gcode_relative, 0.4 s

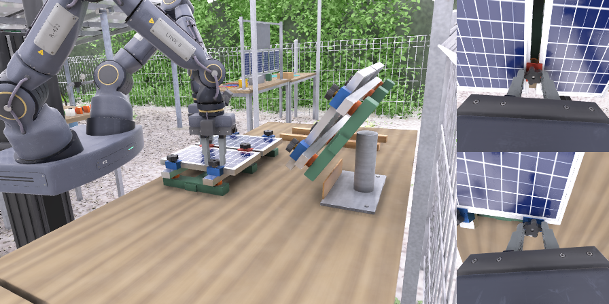R 493 -57 91, 0 0 -100, 100 -3 0, 31. L 403 151 91, 0 0 -100, -29 -96 0, 31. Base. Camera 753 -857 362, -26 92 -29, 97 25 -5

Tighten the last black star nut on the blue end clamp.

T1 G91 G1 X0.0 Y0.0 Z0.0 A0.0 B0.0 C0.3 S42.7
T2 G91 G1 X0.1 Y0.1 Z0.0 A-0.3 B0.3 C-0.5 S42.7
